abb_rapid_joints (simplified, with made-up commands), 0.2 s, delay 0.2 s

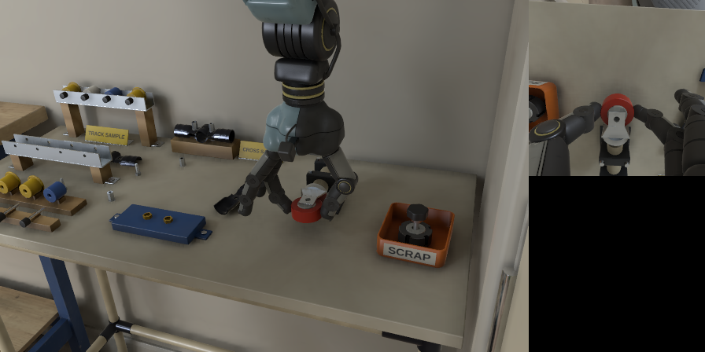R joints 25 41 33 108 -33 41 -97, 696 -3 58, 0 0 -100, -56 83 0, 43, tips 0 -34 176, 30 95 177, 0 33 178, -30 95 177. Torso joints 515. Camera 272 -558 500, 46 74 -49, 83 -56 -6
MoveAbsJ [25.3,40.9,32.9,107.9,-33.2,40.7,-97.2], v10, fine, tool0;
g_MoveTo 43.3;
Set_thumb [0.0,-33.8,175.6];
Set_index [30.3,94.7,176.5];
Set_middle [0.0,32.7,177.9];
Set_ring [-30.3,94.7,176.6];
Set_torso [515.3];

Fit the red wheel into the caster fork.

MoveAbsJ [25.0,41.1,32.9,107.4,-33.1,41.0,-97.1], v10, fine, tool0;
g_MoveTo 28.3;
Set_thumb [0.0,-23.8,173.1];
Set_index [30.3,94.6,176.6];
Set_middle [0.0,16.8,173.4];
Set_ring [-30.3,94.3,176.7];
